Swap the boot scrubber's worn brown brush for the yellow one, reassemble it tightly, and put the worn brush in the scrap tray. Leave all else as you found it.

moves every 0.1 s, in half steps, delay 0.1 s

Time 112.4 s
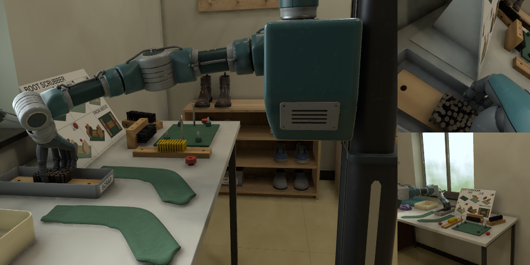C516 R398591489488599496518506598045t515516624i520576626m504576626r487575621l472574609e474525499

Rt500496500m500504500l500507500
Rt500498500i501503500r500503500l500506500
R503494498t500501500i501500500
R505472497500496500500
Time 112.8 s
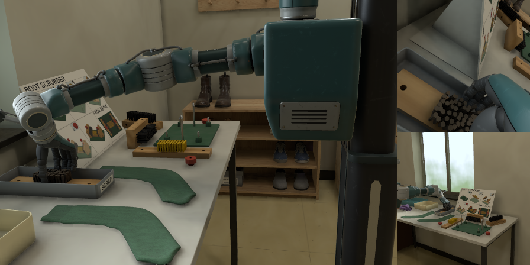C516 R398591489488599496518506598054t515512625i520581626m504580626r487580621l472581609e474525499

R508448493500486500500t500498500i500502500m500503500r500503500l500503500
R519438482500462500500t500496500i500504500m500504500r500505500l501503500e512452556
R531446470500436500500t500497500l501503500e519450577
R541464462500420500500l500502500e528460583
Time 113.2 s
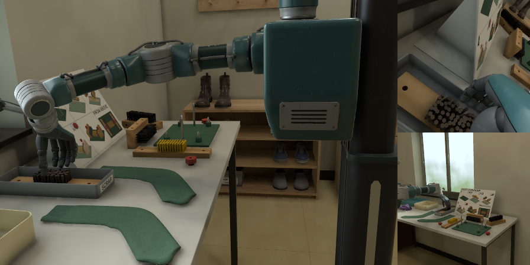C516 R399583487488599495505506600056t515511625i521582626m504583626r487583621l472585609e475520506

R543484459499412498500e532472579
R544494456499410498500
R544496456499410498500
R544498456500410500500
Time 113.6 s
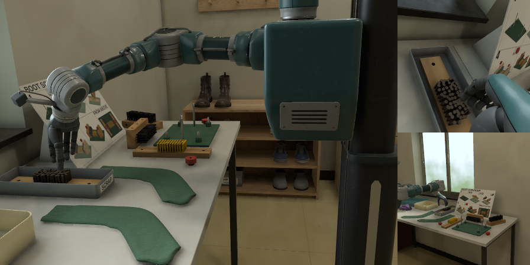C516 R408579480494599489448506585060t515510625i521584626m504584626r487585621l472587609e481513522

R542498457498410501500e535492556
R542498457497412499500e533490548
R541496455499412498500
R541498455500410500500
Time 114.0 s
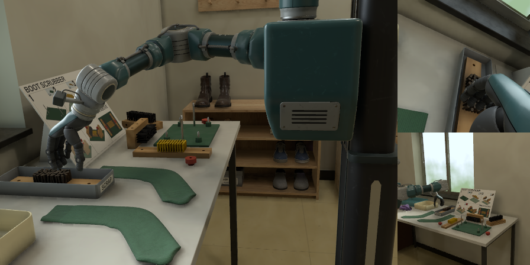C516 R417578471502599487407507536060t515510625i521584626m504584626r487585621l472587609e488511534

R542498457500410500500
R542498457500412500500e516498519
R543496454500412500500
R543496454500410500500
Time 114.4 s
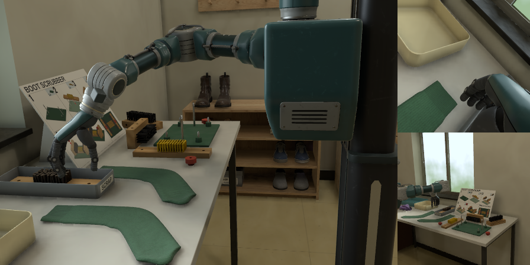C516 R425578462510599492404507473060t515510625i521584626m504584626r487585621l472587609e492511539

R541498455500410500500
R541498455502410499500
R543500454502412499500
R539500459500420500500
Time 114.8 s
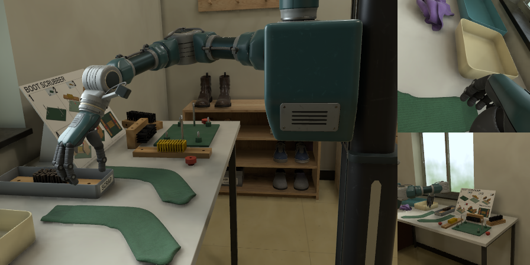C516 R434578453513599500439508421060t515510625i521584626m504584626r487585621l472587609e491515538

R532502467499436498500e481526472
R519502482500462500500e485510479
hold
hold
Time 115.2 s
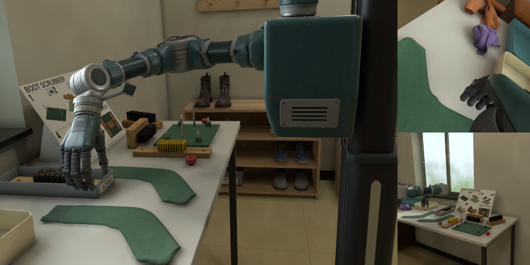C516 R440578447512599505480508402060t515510625i521584626m504584626r487585621l472587609e487519532

R500496500500500500500
hold
hold
hold
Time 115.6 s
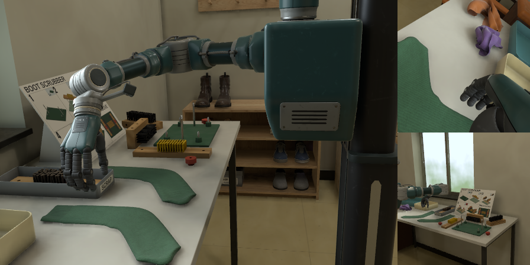C516 R440578447512599506481508402060t515510625i521584626m504584626r487585621l472587609e487520532

hold
hold
R501502497
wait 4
B500496500
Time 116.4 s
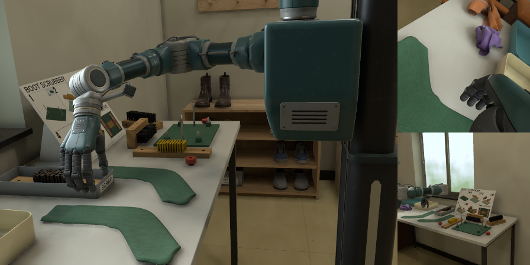C516 R440578447512599506481508402060t515510625i521584626m504584626r487585621l472587609e487520532

B499490500
B498482500
B497475500
B496468500
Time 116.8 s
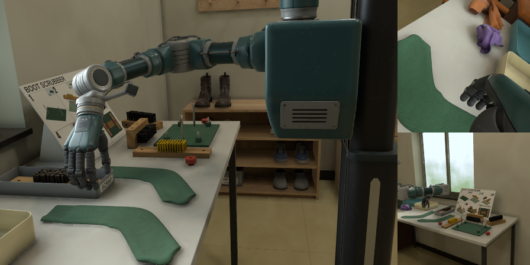C516 R442578451512599506481508402060t515510625i521584626m504584626r487585621l472587609e488520536

B495462500
B495457500
B495452500
B494447500
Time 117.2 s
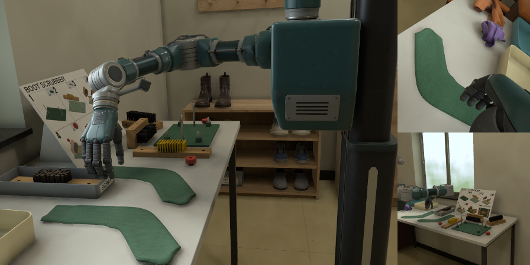C516 R447578467512599506481508402060t515510625i521584626m504584626r487585621l472587609e493520550

B493443500
B493441500
B493439500
B493438500
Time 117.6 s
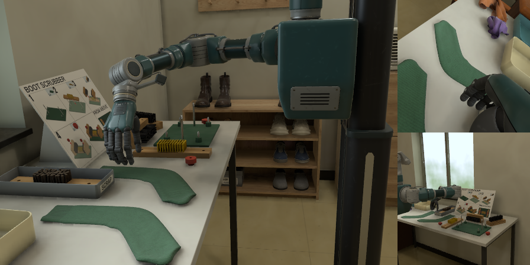C516 R455578490512599506481508402060t515510625i521584626m504584626r487585621l472587609e501520572

B493438500
B493439500
B493441500
B493443500
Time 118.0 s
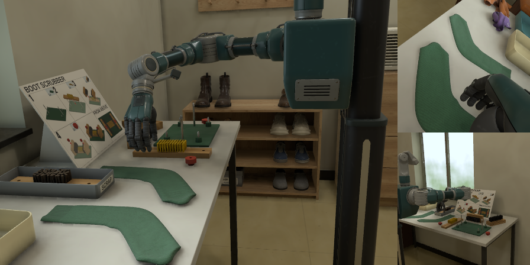C516 R464578514512599506481508402060t515510625i521584626m504584626r487585621l472587609e509520596

B493447500
B494451500
B495456500
B496461500
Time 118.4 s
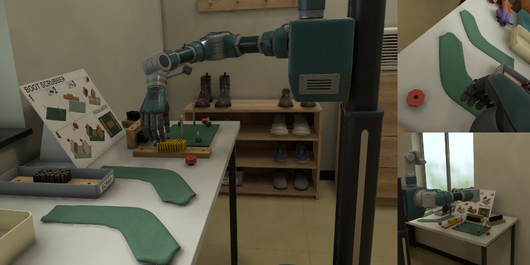C516 R471578535512599506481508402060t515510625i521584626m504584626r487585621l472587609e517520617

B496467500
B497473500
B498480500
B499488500
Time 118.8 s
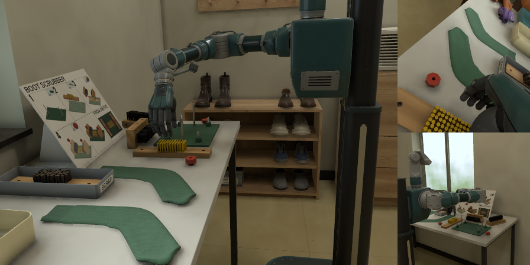C516 R476578547512599506481508402060t515510625i521584626m504584626r487585621l472587609e522520631

hold
hold
hold
hold
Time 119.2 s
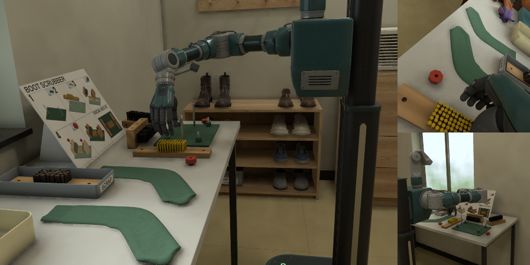C516 R476578549512599506481508402060t515510625i521584626m504584626r487585621l472587609e523520634

hold
hold
hold
hold
R498520497
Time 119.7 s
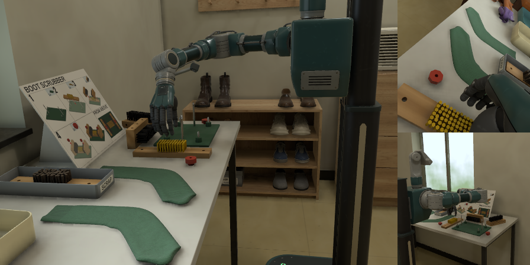C516 R476578549512599506481508402060t515510625i521584626m504584626r487585621l472587609e523520634

R494538497
R494548497
R498544497t500503500i500498500m500497500r500497500l500497500
R500540496t500505500i500496500m500495500r500495500l500495500
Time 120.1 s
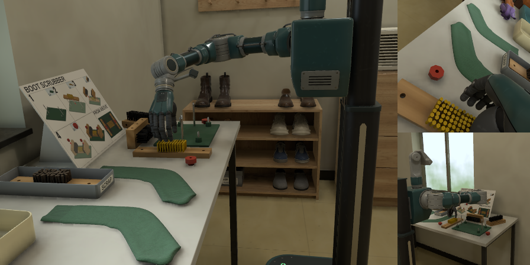C516 R475584549512599506481508402060t515510625i521584626m504584626r487585621l472587609e522524633

R501536497i500496500m500495500r500495500l500495500
R502524499t500504500i500495500m500494500r500495500l500495500
R503512498t500504500i500495500m500494500r500495500l500495500
Rt500504500i500495500m500494500r500495500l500495500
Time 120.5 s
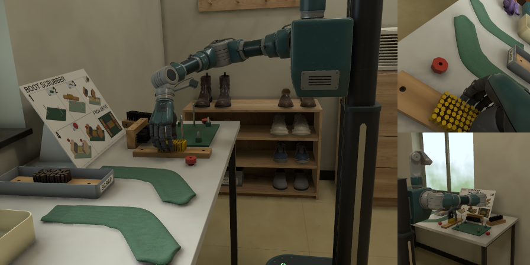C516 R475592549512599506481508402050t515514625i521580626m504579626r487580621l473581609e522528632

R501502497t500504500i500494500m500500499r500495500l500495500
Rt500499500i500494500r500495500l500495500
R502500499t500500499i500499500m500499500r500495500l500495500
Rt501514498i500494499m500494500r500499500
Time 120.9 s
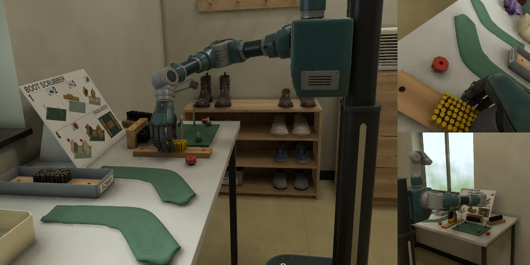C516 R475592548512599506481508402044t515516625i521574626m504576625r487574622l473575609e522528632

Rt502528493i499489497m500491498r501498500
Rt503537490i499483496m500490497r501496499
Rt503535490l500498500
Ri500481495m501489497
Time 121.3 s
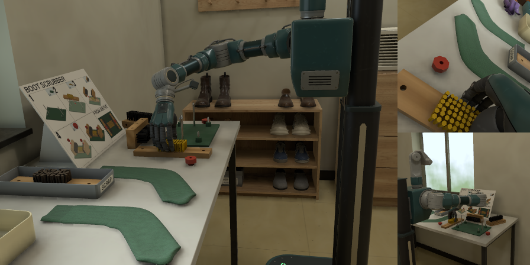C516 R475592549512599506481508402040t516518624i521574625m504574625r488573622l473572609e522528632

R501498497
R501494497t501534489l500498500
R501490497e496488498
R501478497
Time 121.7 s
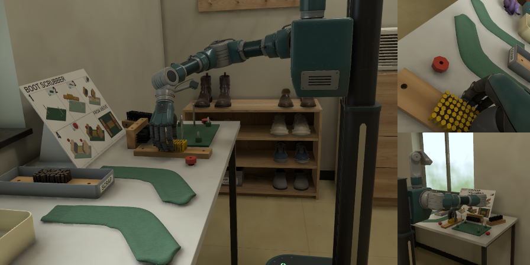C516 R475592549512599506481508402040t517518624i521574625m504573625r488573622l472571609e522528632

R501470497l501498500
R502460499
R502456499
R502456499
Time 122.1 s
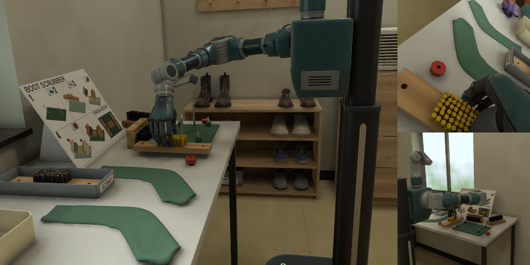C516 R475587549512599506481508402040t517519624i521574625m504573625r488573622l473571609e522524632

R502464496
R501478497t499534489
hold
hold
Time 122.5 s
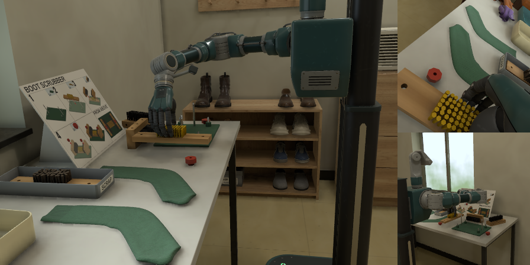C516 R475580549512599506481508402040t516518624i521574625m504573625r488573622l473571609e522521633

hold
R503470498
R504442502500504500500e501466506
R505420516500514500500
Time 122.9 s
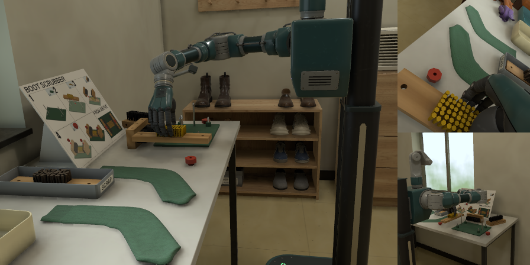C516 R475578549512599506481508402040t516518624i521574625m504573625r488573622l473571609e522521633

R509424534502528499500
R514438556502546499500
R519460572500560500500
R520482578500568500500e575462572
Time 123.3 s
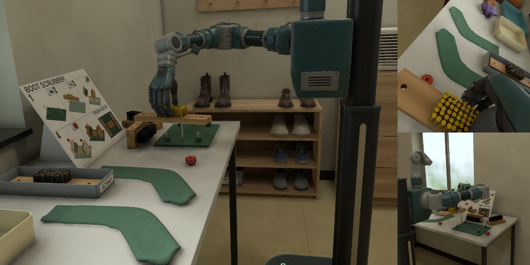C516 R476563555513599504462508408040t516518624i521574625m504573625r488573622l473571609e528511641

R520494578500568500500
R519498577501568497500
R520500578501568497500
R520500578502568499500
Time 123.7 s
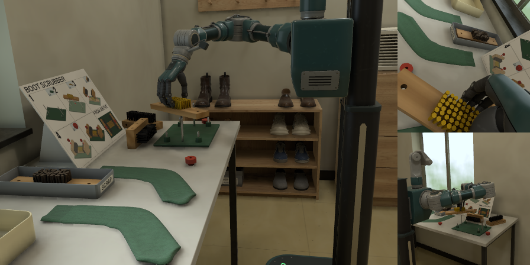C516 R480561572513599497424508436040t516518624i521574625m504573625r488573622l473571609e543505654

R520500578500566500500t498534489l501498499
R520498578500566500500
R521500576500566500500e554500524
R519504568502560499500e543498519
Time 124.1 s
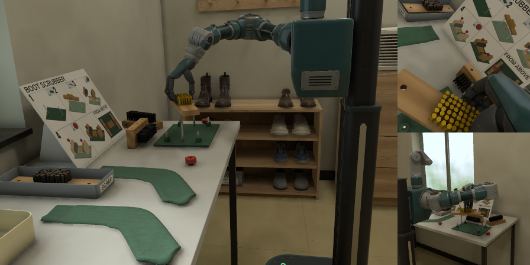C516 R484562589510599491403508479040t515518624i521573625m504573625r488573622l473571609e557504662

R515506554502548499500e534500515
R508504530501528497500
R503500510
R499498498500502500500
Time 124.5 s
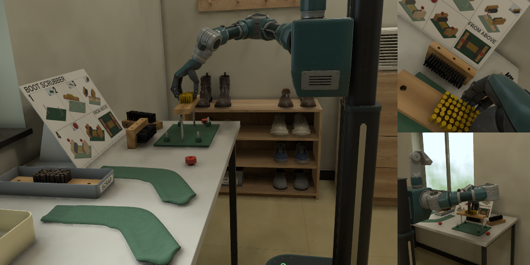C516 R487563601507599488401508513040t515518624i521573625m504574625r488573622l473571609e564504665

R501498497
hold
hold
hold
R501500497500502500500
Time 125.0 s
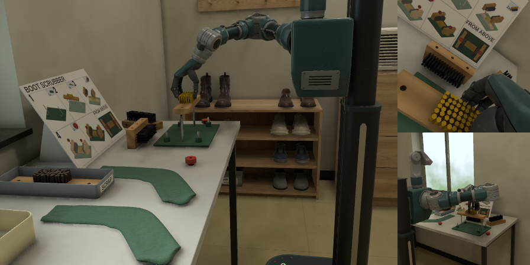C516 R487563601507599488401508514040t515518624i521573625m504574625r488573622l473571609e564504665

hold
R501502497500504500500
R501502497
R501504497500502500500
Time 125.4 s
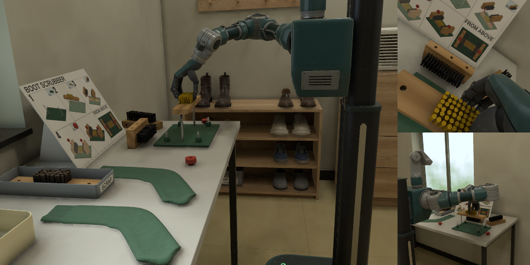C516 R487563601507599487402508516040t515518624i521573625m504574625r488573622l473571609e564504665

R501504497
R503506498
R503506498
R502504499
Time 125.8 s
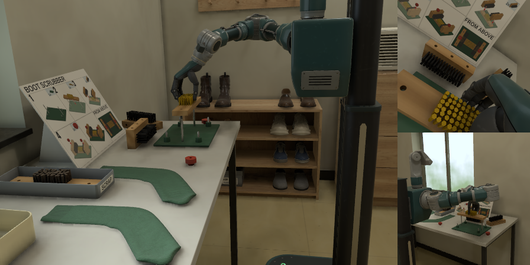C516 R487565601507599487402509516040t515518624i521573625m504574625r488573622l473571609e564505665

R499504498
R499506498
R501506497
hold
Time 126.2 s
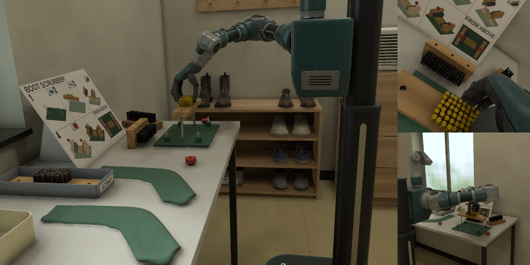C516 R487566601507599487402509516040t515518624i521573625m504574625r488573622l473571609e563506665

R502500496
hold
hold
R502502496
R503508494
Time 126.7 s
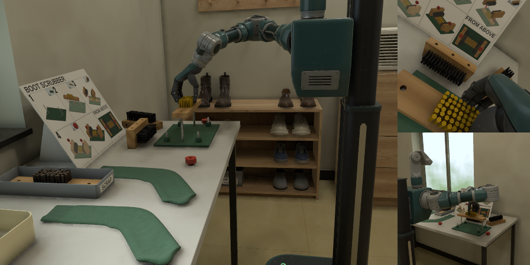C516 R487567601506599487402509516040t515518624i521573625m504574625r488573622l473571609e563506665

R501508497
R498506501
R500504500
R502504496
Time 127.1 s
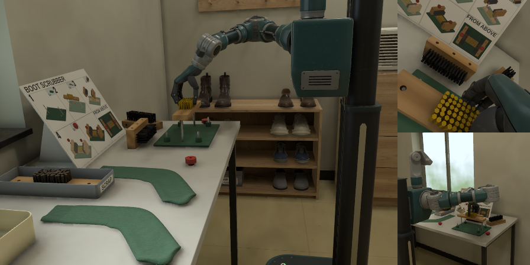C516 R487568601507599487402509516040t515518624i521573625m504573625r488573622l473571609e563507665

Rt500534490i500482496r500495499l500498500
R501500497
R502500499
hold
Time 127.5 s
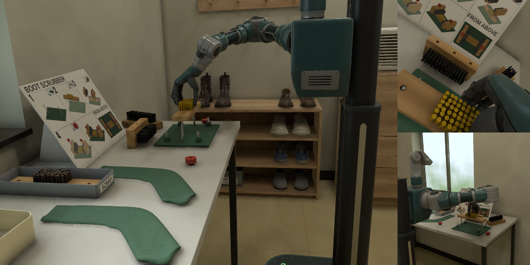C516 R487569600506599487402509516040t515518624i522573625m504573625r487573622l473572609e563507665

hold
hold
R501518497
R501540497
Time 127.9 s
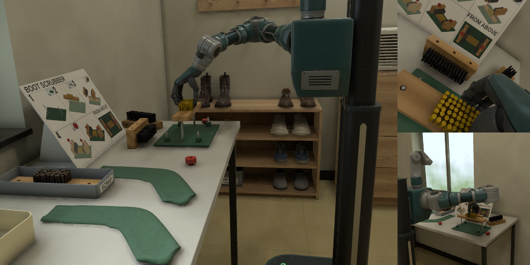C516 R487570601506599487402508516040t515518624i522573625m504573625r487573622l473572609e563507665

R502556499
R503560498e491524496
R503556498e491520496
R502548496e491516496
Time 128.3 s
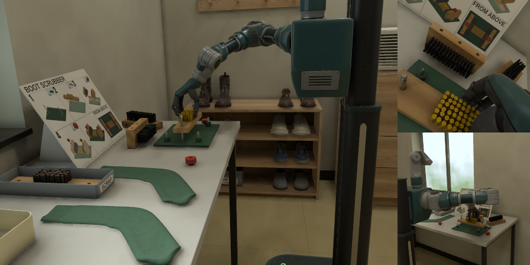C516 R487582601507599487402509516040t515518624i522573626m504573625r487573622l473572609e561511665

R502534496e494518497
R501524497t500527493i499486497m500492498r500496499e497514499
R502514499t500509498i500495499m500497499r500499500l500499500e500508500
R502508499t500499500i500501500m500501500r500501500l500501500
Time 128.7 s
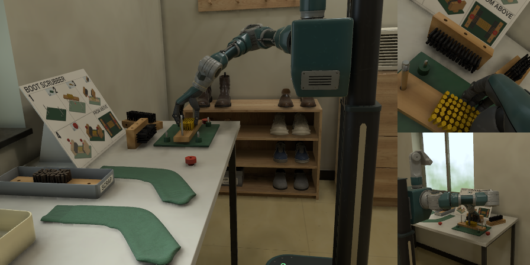C516 R487589601506599487402509516040t515518624i521573626m504574625r487573622l473571609e560515664

Rt500499500r500502500l500502500
Rt500499500i500502500m500502500r500502500l500503500
Rt500499500i500502500m500503500r500503500l500503500
Rt500495500i500506500m500506500r500506500l500507500
Rt500493500i500508500m500507500r500508500l500508500
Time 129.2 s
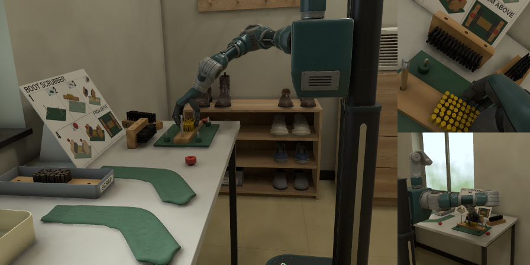C516 R487589601506599487402508516046t515515624i522576626m504576625r487575622l473574609e560515664

Rt500496500i500505500m500505500r500506500l500506500
R501498497l500504500
R498482497502500499500t500501500l499503500
R494458494504500500500i499501500m500501500r500501500
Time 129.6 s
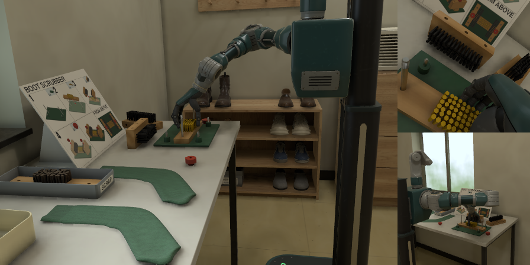C516 R487589601506599487402509516058t515510624i522582626m504582625r487583622l473582609e560515664

R471446487514500501500t500495500i499506500m500506500r500507500l500505500
R443452478525500499500t500491500i500510500m500510500r500510500l500508499
R416466468536500498500e394458434
R405476465540502497500
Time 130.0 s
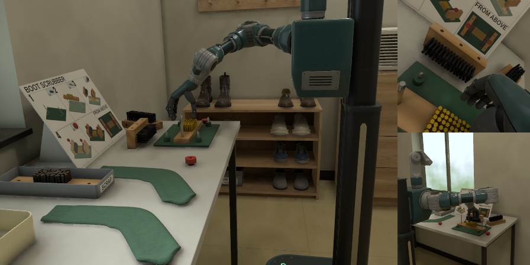C516 R481580599507600496402507517067t515506625i521588626m504588625r487589622l473589609e552510660

R405482465543502498500
R405484465541500499500l500501500
R406486467541500499500e412484389
R407488468541500499500l500502500
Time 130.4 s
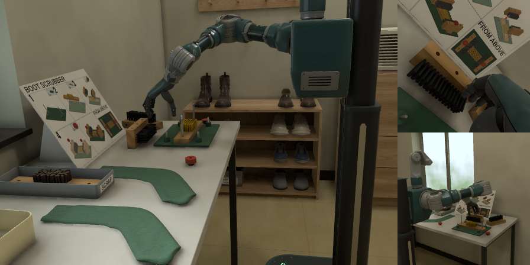C516 R461576593509596525402504519076t515501624i521592626m504592625r487593622l473592608e529504641

R428502472532500500500
R458524483521500500500
R484528496
R496514500
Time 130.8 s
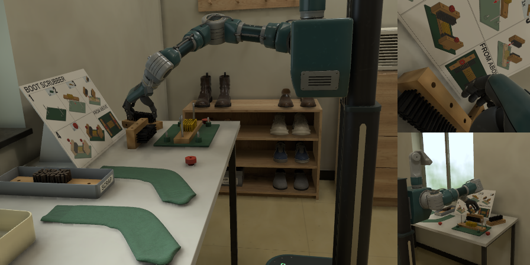C516 R446577589511588546402501520076t515501624i521592626m504593625r487593622l473592608e517505622

R501502497501498502500
hold
R501500497
R500514500500498500500
